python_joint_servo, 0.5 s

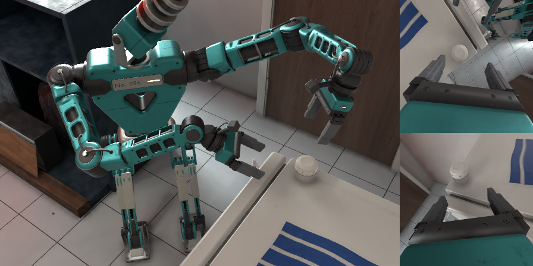R joints 74 -12 -71 82 -125 51 17, 414 308 74, 24 83 -50, 96 -28 0, 94. L joints -28 117 38 69 -51 106 -89, 413 462 172, 0 -31 -95, -100 1 0, 94. Torso joints 43. Camera 1207 51 966, -72 9 -69, 16 99 -4
right.servo_j([1.295, -0.211, -1.234, 1.426, -2.184, 0.892, 0.297])
right.gripper.move(0.094)
left.servo_j([-0.486, 2.044, 0.672, 1.198, -0.892, 1.847, -1.557])
left.gripper.move(0.094)
torso.move(0.043)

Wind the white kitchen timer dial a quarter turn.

finish()
